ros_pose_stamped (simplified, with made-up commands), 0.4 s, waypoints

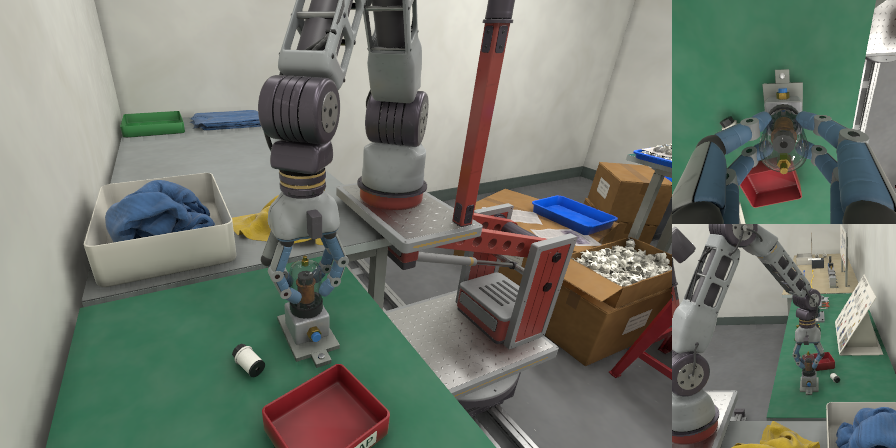R 646 334 97, 0 0 -100, -100 2 0, 26, tips 20 -21 145, 18 21 146, -18 21 145, -18 -21 146. Camera 798 779 433, -36 -81 -45, -92 40 1
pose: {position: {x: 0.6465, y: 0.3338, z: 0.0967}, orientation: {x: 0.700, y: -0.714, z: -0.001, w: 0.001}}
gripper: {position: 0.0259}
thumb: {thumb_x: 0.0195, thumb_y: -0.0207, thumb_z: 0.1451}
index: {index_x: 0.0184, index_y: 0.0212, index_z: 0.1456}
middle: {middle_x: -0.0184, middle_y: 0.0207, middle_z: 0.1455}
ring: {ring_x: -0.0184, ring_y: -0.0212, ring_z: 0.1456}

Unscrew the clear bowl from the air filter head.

pose: {position: {x: 0.6466, y: 0.3338, z: 0.1001}, orientation: {x: 0.868, y: -0.496, z: 0.000, w: 0.002}}
gripper: {position: 0.0281}
thumb: {thumb_x: 0.0194, thumb_y: -0.0227, thumb_z: 0.1454}
index: {index_x: 0.0184, index_y: 0.0221, index_z: 0.1463}
middle: {middle_x: -0.0184, middle_y: 0.0223, middle_z: 0.1457}
ring: {ring_x: -0.0184, ring_y: -0.0224, ring_z: 0.1458}
